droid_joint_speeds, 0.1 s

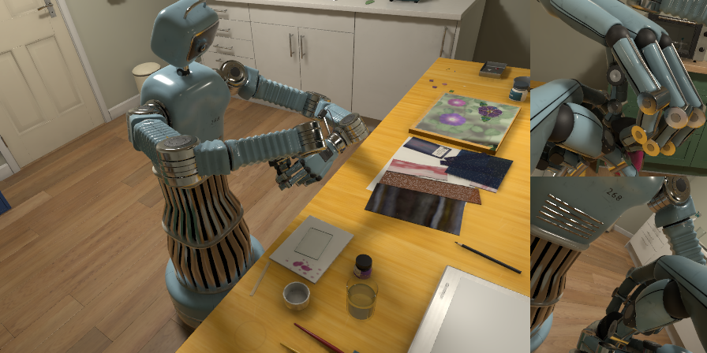R joints 104 50 -82 86 -31 87 87, 435 -5 158, 0 0 -100, -83 56 0, 31, tips 16 67 127, 25 112 127, 6 115 127, -11 107 123, -28 109 106. L joints 57 46 -33 92 127 -79 -16, 440 2 126, -73 -20 -65, -18 98 -11, 37, tips 16 -61 128, 26 -115 128, 7 -114 128, -9 -65 58, -22 -62 51. Torso joints 251. Camera 977 -716 819, -52 60 -61, 80 59 -10

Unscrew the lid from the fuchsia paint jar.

[0.00, 0.00, 0.00, 0.00, 0.00, 0.00, 0.00, 0.85, -0.005, -0.063, 0.015, 0.003, 0.049, 0.010, -0.005, 0.032, 0.011, 0.000, 0.000, 0.000, 0.000, 0.000, 0.000, 0.00, 0.00, 0.00, 0.00, 0.00, 0.00, 0.00, 0.80, 0.000, 0.000, 0.000, 0.000, 0.000, 0.000, 0.000, 0.000, 0.000, 0.000, 0.000, 0.000, 0.000, 0.000, 0.000, 0.000]
